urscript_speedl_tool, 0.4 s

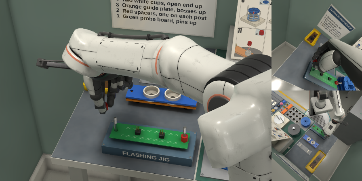R -105 776 897, 0 100 1, 22 -1 97, 7, tips 22 51 176, 34 78 178, 9 79 178, -14 59 80, -31 59 73. Base. Camera 892, -2 63 77, 100 3 0

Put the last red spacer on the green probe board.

speedl(in_tool([-0.072, -0.042, 0.007, 0.00, 0.00, 0.00]), a=5)
rq_move(255)
set_thumb([0.000, 0.000, 0.000])
set_index([0.000, 0.000, 0.000])
set_middle([0.000, 0.000, 0.000])
set_ring([-0.002, 0.004, -0.002])
set_little([0.000, 0.000, 0.000])
set_base([0.000, 0.000, 0.000])
